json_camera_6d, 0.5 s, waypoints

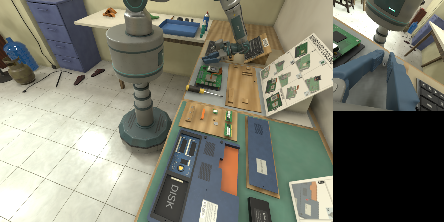R 262 -356 1074, -89 22 40, 7 -81 59, 13. Base. Camera 1360, 2 -70 -72
{"arm": {"position": [0.262, -0.356, 1.074], "rotation": [-0.448, -0.549, -0.705, 0.065, -0.807, 0.587], "gripper": 0.013}, "base": [0.000, 0.000, 0.000]}

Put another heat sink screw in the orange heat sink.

{"arm": {"position": [0.261, -0.353, 1.077], "rotation": [-0.448, -0.549, -0.705, 0.065, -0.807, 0.587], "gripper": 0.013}, "base": [0.000, 0.000, 0.000]}
